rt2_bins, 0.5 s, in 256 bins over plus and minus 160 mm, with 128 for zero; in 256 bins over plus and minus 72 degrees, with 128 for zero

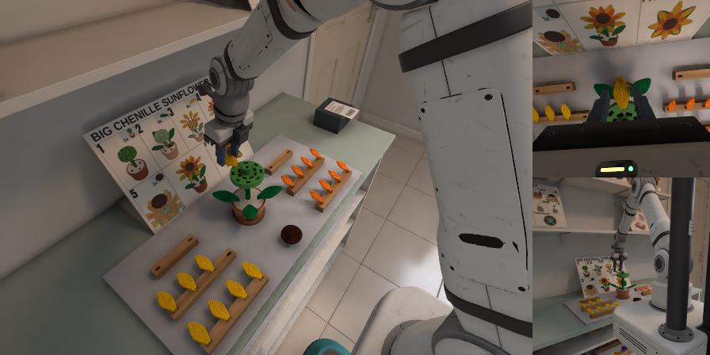R 615 -127 192, 16 0 -99, 1 -100 0, 37. Base. Camera 218 222 644, 43 -55 -71, -78 -63 2

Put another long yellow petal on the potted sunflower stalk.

0 116 154 139 128 128 128 170 128 128 128
